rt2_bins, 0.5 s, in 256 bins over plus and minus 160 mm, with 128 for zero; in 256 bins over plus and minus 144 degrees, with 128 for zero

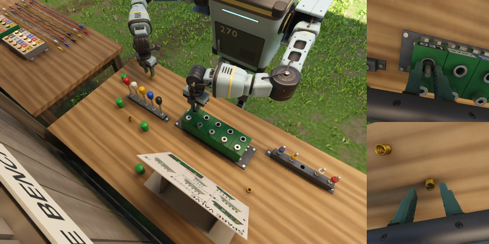R 380 -387 53, -1 0 -100, 1 100 0, 40. L 482 10 124, 0 0 -100, 2 100 0, 20. Base. Camera 953 307 904, -41 -33 -85, -58 81 -3

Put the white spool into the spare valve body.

0 128 128 128 128 128 128 161 128 128 139 128 128 128 190 128 128 128
